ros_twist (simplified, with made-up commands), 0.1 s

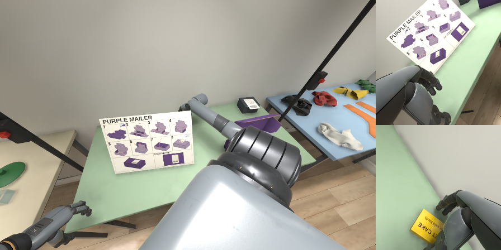R 531 -558 30, 3 0 -100, 99 -10 3, 80, tips 17 -2 124, 28 94 125, 6 95 125, -13 41 66. L 409 149 126, 0 0 -100, -47 88 0, 48, tips 17 -15 124, 26 -79 124, 6 -79 125, -13 -40 66. Base. Head -51 48. Camera 100 -61 667, 42 -52 -74, -77 -63 0

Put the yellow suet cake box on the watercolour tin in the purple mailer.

right_twist: {linear: {x: 0.001, y: 0.000, z: -0.018}, angular: {x: 0.00, y: 0.00, z: 0.00}}
right_gripper: {position: 0.079}
right_thumb: {thumb_x: 0.000, thumb_y: 0.000, thumb_z: 0.000}
right_index: {index_x: 0.000, index_y: 0.000, index_z: 0.000}
right_middle: {middle_x: 0.000, middle_y: 0.000, middle_z: 0.000}
right_ring: {ring_x: 0.000, ring_y: 0.000, ring_z: 0.000}
left_twist: {linear: {x: 0.000, y: 0.000, z: 0.000}, angular: {x: 0.00, y: 0.00, z: 0.00}}
left_gripper: {position: 0.048}
left_thumb: {thumb_x: 0.000, thumb_y: 0.000, thumb_z: 0.000}
left_index: {index_x: 0.000, index_y: 0.000, index_z: 0.000}
left_middle: {middle_x: 0.000, middle_y: 0.000, middle_z: 0.000}
left_ring: {ring_x: 0.000, ring_y: 0.000, ring_z: 0.000}
cmd_vel: {linear: {x: 0.000, y: 0.000}, angular: {z: 0.00}}
head: {pan: 0.00, tilt: 0.00}
